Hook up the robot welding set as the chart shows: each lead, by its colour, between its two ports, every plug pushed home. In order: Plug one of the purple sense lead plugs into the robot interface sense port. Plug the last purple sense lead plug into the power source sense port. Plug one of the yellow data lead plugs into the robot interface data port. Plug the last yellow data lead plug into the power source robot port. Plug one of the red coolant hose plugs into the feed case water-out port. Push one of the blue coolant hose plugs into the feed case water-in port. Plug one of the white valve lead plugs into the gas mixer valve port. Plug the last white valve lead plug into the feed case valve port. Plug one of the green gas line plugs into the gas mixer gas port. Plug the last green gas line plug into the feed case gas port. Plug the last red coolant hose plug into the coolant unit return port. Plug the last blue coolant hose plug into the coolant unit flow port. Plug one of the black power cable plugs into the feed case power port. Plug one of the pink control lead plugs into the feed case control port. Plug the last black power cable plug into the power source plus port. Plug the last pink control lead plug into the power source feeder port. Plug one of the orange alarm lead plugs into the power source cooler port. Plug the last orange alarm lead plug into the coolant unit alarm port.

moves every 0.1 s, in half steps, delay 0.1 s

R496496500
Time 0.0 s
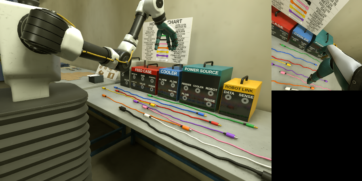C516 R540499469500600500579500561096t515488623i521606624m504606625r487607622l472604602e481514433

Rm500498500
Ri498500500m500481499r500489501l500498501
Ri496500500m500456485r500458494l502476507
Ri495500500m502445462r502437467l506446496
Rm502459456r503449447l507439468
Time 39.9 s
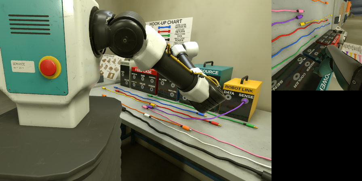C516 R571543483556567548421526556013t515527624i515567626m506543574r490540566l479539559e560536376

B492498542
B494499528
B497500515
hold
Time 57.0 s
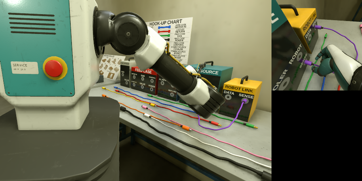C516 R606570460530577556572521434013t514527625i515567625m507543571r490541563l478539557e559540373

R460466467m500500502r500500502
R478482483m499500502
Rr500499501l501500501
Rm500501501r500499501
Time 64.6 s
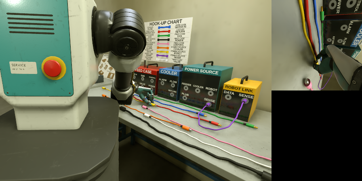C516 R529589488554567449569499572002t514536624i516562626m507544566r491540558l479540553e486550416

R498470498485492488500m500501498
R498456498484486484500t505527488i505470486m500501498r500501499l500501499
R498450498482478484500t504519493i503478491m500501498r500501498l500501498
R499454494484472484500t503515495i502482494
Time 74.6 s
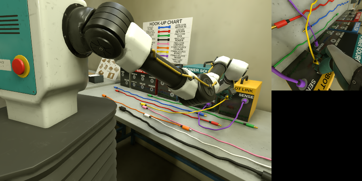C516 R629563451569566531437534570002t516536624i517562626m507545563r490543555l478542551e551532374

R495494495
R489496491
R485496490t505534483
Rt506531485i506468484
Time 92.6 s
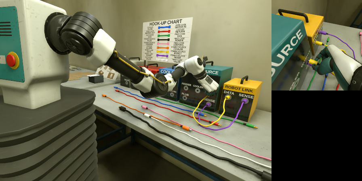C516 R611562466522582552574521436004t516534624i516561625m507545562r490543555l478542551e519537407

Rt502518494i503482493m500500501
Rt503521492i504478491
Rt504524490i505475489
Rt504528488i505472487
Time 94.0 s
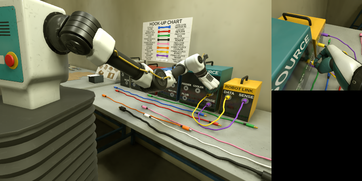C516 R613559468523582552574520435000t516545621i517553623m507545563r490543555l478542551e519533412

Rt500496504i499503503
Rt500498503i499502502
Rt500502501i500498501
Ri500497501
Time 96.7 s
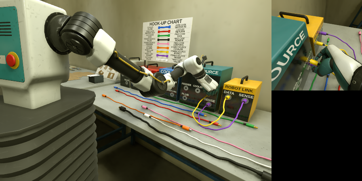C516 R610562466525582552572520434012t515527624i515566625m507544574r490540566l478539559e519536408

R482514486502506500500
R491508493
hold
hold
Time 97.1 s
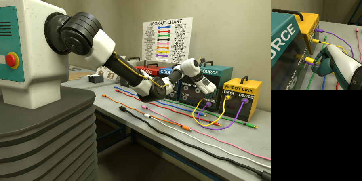C516 R608564464527581552570521431012t515527624i515566625m507544574r490540566l478539559e517541404

Rt500504500i500497500
hold
Rt500504500i500496500
Rt500504500i500496500
Ri500496500
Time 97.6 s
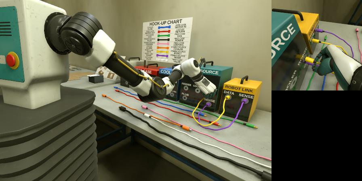C516 R608564464527581552570521431007t515531624i516563625m507544574r490540566l478539559e517541404

Rt499503500i500496500
Rt500504500i501496500
Ri501496500
Rt500504500i500496500
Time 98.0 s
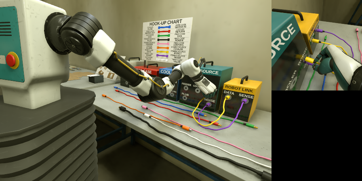C516 R608564464527581552570521431001t515535624i516558625m507544574r490540566l478539559e518541404

Rt500504500i500496500
Rt500504500i499500500
Rt500504498i501494498
Rt502514494i503484493m500500497r500500497l501501498
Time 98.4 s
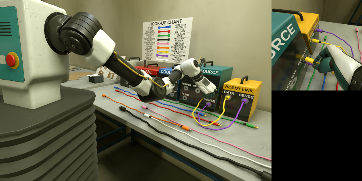C516 R608564464527581552570521431000t515538625i516556626m507544574r490540566l478539559e518541404

Rt503524489i505474488
Rt503526488i505473487m500500497r500500497l501500497
Ri505474487m500500497r500500497l500500498
Rt503526488i505474486m500500497l500500498
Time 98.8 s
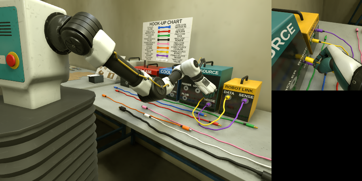C516 R608565464527581552570521431000t516540623i517553625m507544572r490540563l479540557e517541404

Ri505473486m500500497r500500497l500500498
Rt503527487i505473485m500500497r500500497l501501498
Rt503528486i505472484m500500497l500501498
R498494500t503529486i506471484m500500497r500501497l500501498
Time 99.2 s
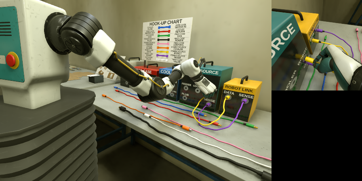C516 R608565464527581552570521431000t516541623i517553625m507544568r490540560l479540554e517541404

R502494504i506470483m500500497l500500498
R505494511t503530485l500501498
R510494517t504532483i507468481m500501498r500501499
R511494523
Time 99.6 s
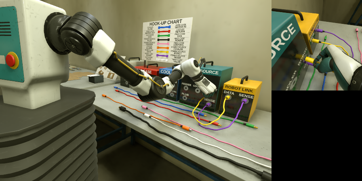C516 R608565464527581552569521431000t515542623i517553625m507544564r490541557l478541552e517540405

R510494521r499501499
R510492521t508525486r499501499
R510490517
hold
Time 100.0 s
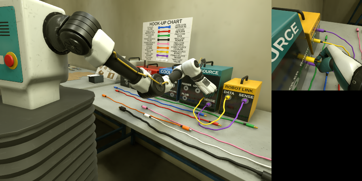C516 R609565466527582551569521431000t510547621i517549623m507545563r490542556l478542551e517538409

hold
R507486513r500501500
hold
Ri506473483
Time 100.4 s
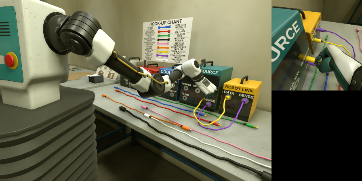C516 R609566466526582551569521431000t508548620i517548623m507545563r490543556l478542551e517538409

hold
hold
R501484506
R496484500
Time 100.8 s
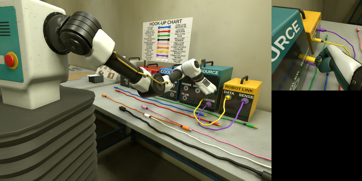C516 R609566466526582551569521431000t508549620i517548623m507545563r490543556l478542551e517538409

R493484493
R489484489
R489484489
hold
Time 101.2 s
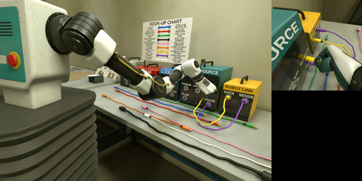C516 R609565466527581552570521431000t508549620i518548623m507545563r490543556l478542551e517540407

hold
R500488502
R507490513
R510488517
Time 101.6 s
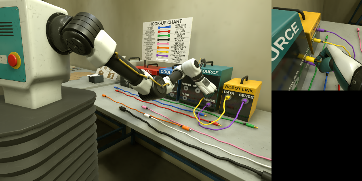C516 R609565466526582552569521431000t508549620i518547623m507545563r490543556l478542551e517540406

R510488517
R510490515
R509490513t511522488i506474484
R505488505t509513494i503484491m500500502r500499502l500499501
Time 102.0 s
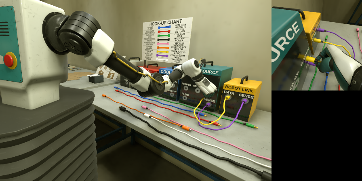C516 R609566466526582551569521431000t508549620i517547623m507545563r490543556l478542551e517537410

R500486498t508494502i500503500m500499507r501496504l501498505
R498484498t507480504i498517502m500499506r500498508
R498484498t507478505i497520503m499499508r500499507l501499506
Rt506482504i497520503m499500506
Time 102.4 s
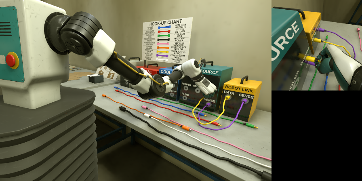C516 R609565467526581552570521431000t512538622i517554623m507544569r490540562l479540556e517539408

R498492496t501493501i498512501m500499504r500500502l500499502
R493490491t500499500i500502500m500500501r500500501l500500502
R489480487i500498500r500500501l500500501
R486466480498494500500i500496500
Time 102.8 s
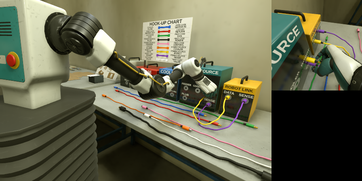C516 R609563466527581552570521431014t515527624i515570626m506543574r490540566l479539559e518539407

R483458474496488502500i500497500
R477454469494478503500
R470456466491470505500
R466458466489462507500
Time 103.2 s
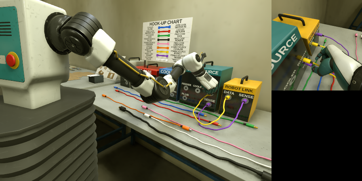C516 R606556461521583552576520438013t515527624i515567626m506543574r490540566l479539560e520540400

R464460466487460507500
R464460466487458507500
R462462465487460507500
R464460466487460509500
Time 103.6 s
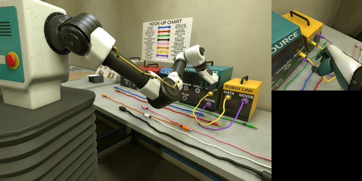C516 R599550454504587548589519458013t515527624i515566626m506543574r490540566l479539560e526538386

R465464470489464507500
R473470477491470505500
R480480484494480503500
R489488491498490504500
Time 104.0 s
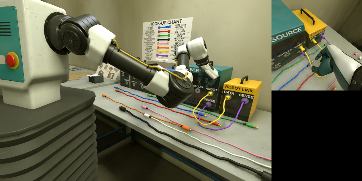C516 R593544448491591541595519477013t515527624i515566626m506543574r490540566l479539560e532531372

R494492497500496502500
R498496500
hold
hold
B501502501
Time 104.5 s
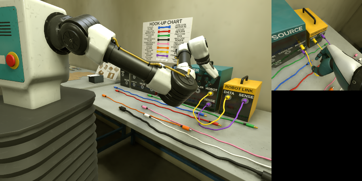C516 R592544448489591541596521480013t515527624i515566626m506543574r490540566l479539560e533528369

B504508503
B509517505
B514526508
B519534512
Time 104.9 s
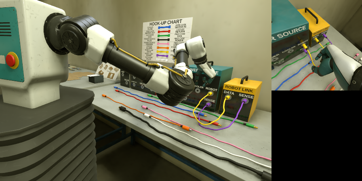C516 R588544452489591541596521481013t515527624i515566626m506543574r490540566l479539560e531528373

B523542515
B526549517
B529555518
B531559520
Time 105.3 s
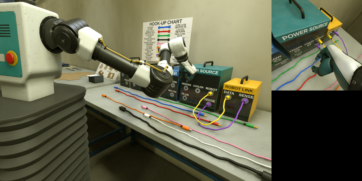C516 R571544476487591540597521485013t515527624i515566626m506543574r490540566l479539560e519528392

B533562521
B534564522
B534564521
B533564521
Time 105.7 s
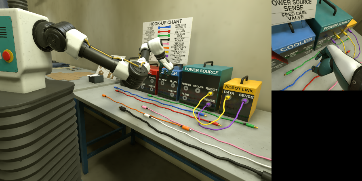C516 R546544507485591539597521491013t515527624i515566626m506543574r490540566l479539560e499528419

B532560520
B530557520
B527551518
B524545515
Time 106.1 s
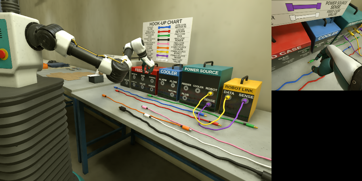C516 R520544535482591538598520496013t515527624i515566626m506543574r490540566l479539560e478528444

B521538513
B516530510
B511521507
B506512504
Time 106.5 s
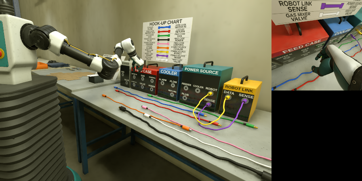C516 R504544551481591537598520500013t515527624i515566626m506543574r490540566l479539560e464528460

hold
hold
hold
hold
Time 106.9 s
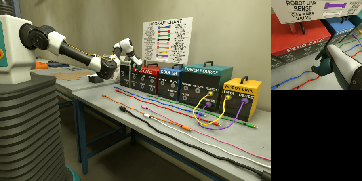C516 R502544552481591538598521500013t515527624i515566626m506543574r490540566l479539560e461528463

hold
hold
hold
hold
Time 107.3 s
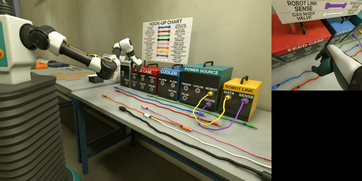C516 R501544553481591537598521500013t515527624i515566626m506543574r490540566l479539560e460528464

R490498499500496498500t500501500i500498500
R478502501502490496500i500499500
R461510503505480495500
R449518504505470495500
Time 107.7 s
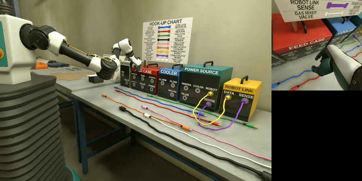C516 R499544553481591537598519504011t515528624i515565626m506543574r490540566l479539560e461528462

R439526505505464493500
R437530507507462493500
R439536507507462493500
R443540507507462493500
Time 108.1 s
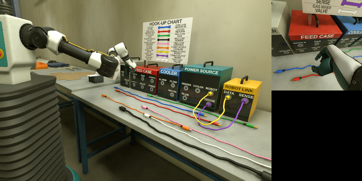C516 R488550554477590536595514527011t515528624i515566626m506543574r490540566l479539560e464523451

R447548508507462493500
R455552509507462493500
R461558507507462493500
R469560506507462491500
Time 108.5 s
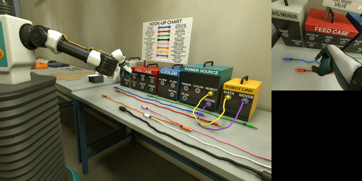C516 R479560555472590533586508551011t515528624i515566626m506543574r490540566l479539560e465521445

R475562503507466493500
R483556504507470493500
R490544503505478495500
R494530501502486496500
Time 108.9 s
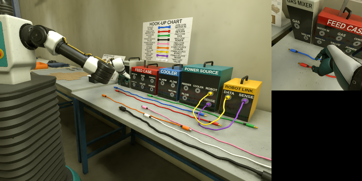C516 R475572556470590530572501569011t515528624i515566626m506543574r490540566l479539560e460530443

R496514500
hold
R498496500500500500500
hold
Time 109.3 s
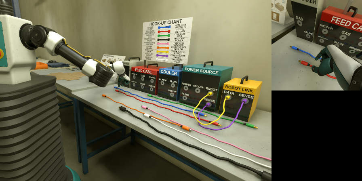C516 R474575556470591530569500572011t515528624i515566626m506543574r490540566l479539560e458534443

hold
R493504505504500504500
R486514512509500509500
R477528521516500516500
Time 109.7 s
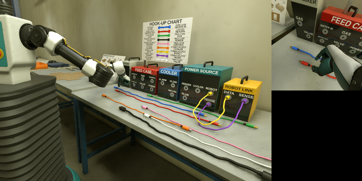C516 R474576557468590531569500572011t515528624i515566626m506543574r490540566l479539560e458534443

R472536529520500520500
R475540527518500520500
R480538520514500514500
R487536511509500507500
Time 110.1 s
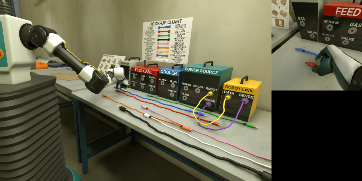C516 R469583562457581540569501572011t515528624i515566626m506543574r490540566l479539560e451543446

R494532503
R498522500
R498514498
hold
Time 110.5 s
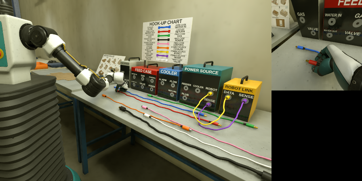C516 R468589563456579543569500572011t515528624i515565626m506543574r490540566l479539560e447548447

hold
hold
Rt499504500i500494500
hold
Rt499505500i500493500
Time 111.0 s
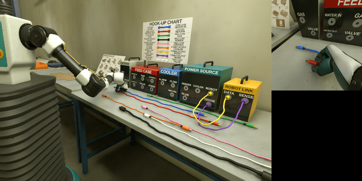C516 R468589563456579543569499572011t516529624i515565626m506543574r490540566l479539560e447548447

Rt499505500i501492499
Rt499505500i501492499
Rt499506498i501491497
Rt500519492i503479491m500500498r500500498l500500498
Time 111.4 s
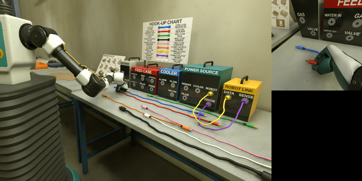C516 R468589563456579543569499572004t516533625i516560626m506543574r490540566l479539560e447548447

Rt502532485i506467483m500500497r500500497l501500497
Rt503536482i507466481m500500497
Ri507466481m500500497r500500497l501501497
Rt503535483m500500497r500500497
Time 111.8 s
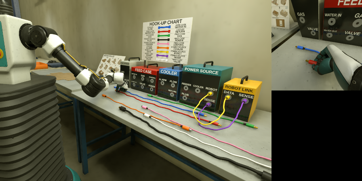C516 R468589563456579543569499572002t517533624i516557625m506544571r490540563l479539557e447548447

Rm500500497l500500498
Rm500500497r500500497l500500498
R496502500
R494494503m500500497r500501497l500501498
